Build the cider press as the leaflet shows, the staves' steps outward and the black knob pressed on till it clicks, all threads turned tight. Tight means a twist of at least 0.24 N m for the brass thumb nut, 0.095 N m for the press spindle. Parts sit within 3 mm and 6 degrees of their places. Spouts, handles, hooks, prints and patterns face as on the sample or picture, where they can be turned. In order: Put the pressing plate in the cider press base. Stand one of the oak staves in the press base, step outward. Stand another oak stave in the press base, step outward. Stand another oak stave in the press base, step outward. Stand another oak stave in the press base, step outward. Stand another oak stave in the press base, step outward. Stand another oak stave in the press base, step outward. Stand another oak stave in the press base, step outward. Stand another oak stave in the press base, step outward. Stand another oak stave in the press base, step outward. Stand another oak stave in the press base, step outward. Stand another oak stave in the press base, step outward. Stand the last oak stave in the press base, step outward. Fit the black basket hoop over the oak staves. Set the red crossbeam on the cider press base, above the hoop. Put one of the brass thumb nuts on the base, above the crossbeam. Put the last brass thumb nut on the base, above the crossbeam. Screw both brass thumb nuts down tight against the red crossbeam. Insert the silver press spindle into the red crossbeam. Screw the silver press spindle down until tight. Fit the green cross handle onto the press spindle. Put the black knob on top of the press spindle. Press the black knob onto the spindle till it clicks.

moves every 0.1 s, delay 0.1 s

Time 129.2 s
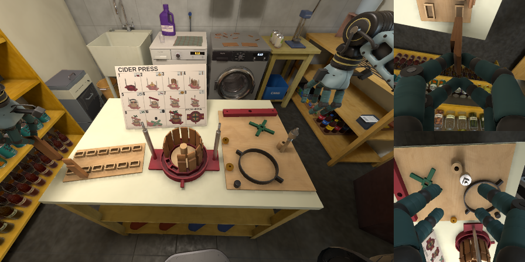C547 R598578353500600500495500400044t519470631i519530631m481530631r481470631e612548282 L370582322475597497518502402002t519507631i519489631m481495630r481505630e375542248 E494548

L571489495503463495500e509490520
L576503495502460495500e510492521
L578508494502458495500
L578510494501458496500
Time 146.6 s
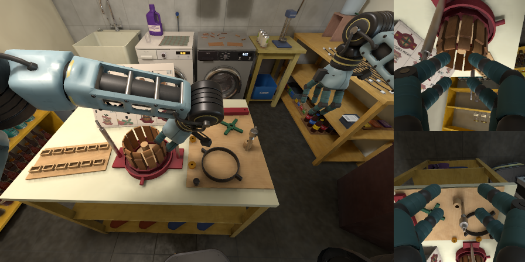C547 R598578353499600500495500400044t519470631i519530631m481530631r481470631e611548281 L477587325453582532463515408021t518519631i519481632m481482631r481518631e431522289 E494548

L527529505516451472500
L527531507515447472500
R497500498t500505500i500494500m500495500r500506500 L525531510513445472500
R489505494500503500500t500511500i500488500m500489500r500512500 L525531512512444474500
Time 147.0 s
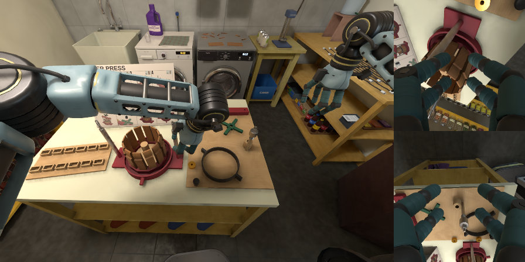C547 R598578353499600500495500400044t519470631i519530631m481529631r481470631e611548281 L486597327463590524523534409021t518519631i519481632m481482631r481518631e434528292 E494548

R479512488501507500500t500506500i500495500m500495500r500505500 L524531514510443475500
R465523480501511501500t500505499i500491498m500491498r500509498 L524531515508442477500
R454530474501515501500t500503500i500496500m500496500r500504500 L523531515506441478500
R444537469501518502500t500505499i500491498m500491498r500510498 L523531516504441480500
